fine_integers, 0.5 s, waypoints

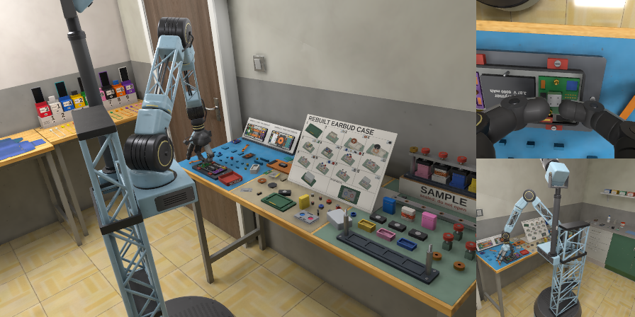R 399 461 38, 1 -4 -100, -23 97 -4, 9, tips 0 -19 158, 30 116 164, 0 13 160, -30 116 164. Camera -138 -1312 851, 34 85 -41, 90 -42 -12
39878,46093,3755,-3712,31163,-666,860,0,-1856,15783,3034,11627,16356,0,1334,16025,-3034,11628,16356

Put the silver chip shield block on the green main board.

39989,46253,3391,-3726,31204,-634,495,0,-1686,15702,3034,11596,16379,0,1168,15871,-3034,11597,16378
